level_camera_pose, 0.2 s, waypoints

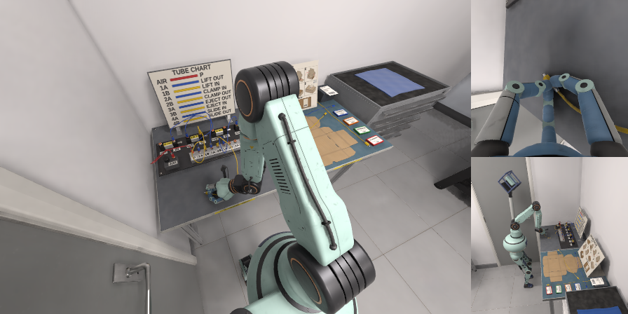R -120 693 309, -73 67 12, 66 74 -11, 0, tips 0 -3 140, 10 3 143, -10 3 143. Base. Head -20 53. Camera 709, 0 80 60, 100 0 0
R470673327427567512566574489000t500500500i500500500m500500500 B500500500 E500500

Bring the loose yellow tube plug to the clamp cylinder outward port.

R470672327427567512566574489027t500517487i468485471m532485471 E502500
